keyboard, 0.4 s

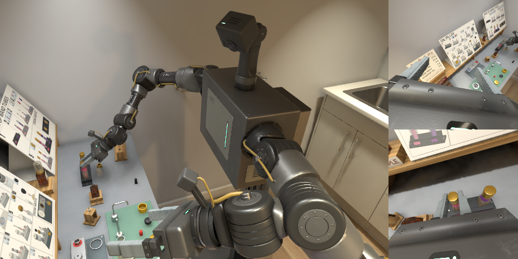R -496 870 1013, -76 57 -30, -36 0 93, 23. L -87 420 314, -88 42 23, 39 36 85, 110. Base. Camera 978, 2 55 84, 100 -3 0

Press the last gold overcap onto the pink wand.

R> f10 x23
